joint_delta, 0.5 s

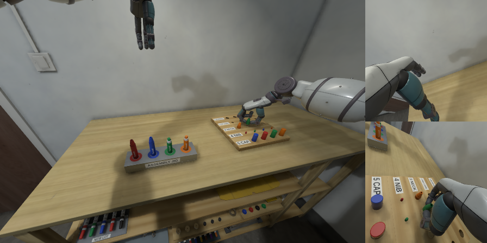R joints -15 90 52 90 113 -62 -41, 656 -639 883, -1 0 -100, 82 58 -1, 6, tips 24 37 133, 27 73 135, 9 54 81. L joints 148 6 -71 69 70 -100 58, 819 -144 1276, 0 0 -100, -100 0 0, 119, tips 22 14 152, 30 -130 154, 6 -130 154. Torso joints 290. Base. Camera 257 -38 1262, 78 -35 -52, -41 -91 0

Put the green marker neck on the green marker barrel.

R547508512621439489657494t501504499i501496499m500502498 B500500500
